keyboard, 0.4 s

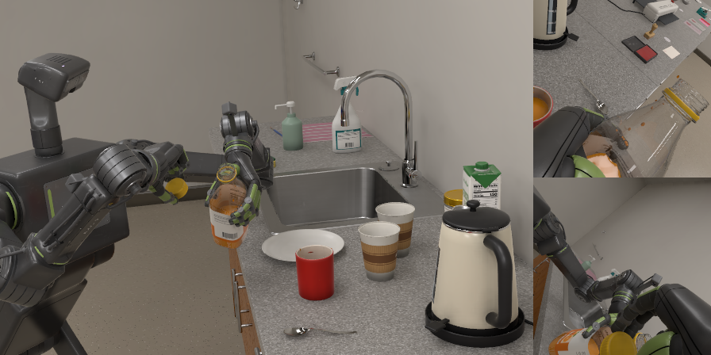R -199 398 1265, 30 78 55, 5 -58 81, 34, tips 15 23 124, 24 70 125, 6 73 125, -10 43 56, -22 41 51. L -123 485 1383, -59 53 -61, -80 -31 51, 49, tips 13 -15 124, 21 -80 125, 4 -76 130, -13 -81 122, -27 -86 110. Camera 696, -2 29 96, 100 7 0

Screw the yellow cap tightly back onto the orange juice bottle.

R> d7 f19 w12 x15 L> a22 f42 s18 e6 l12 x14
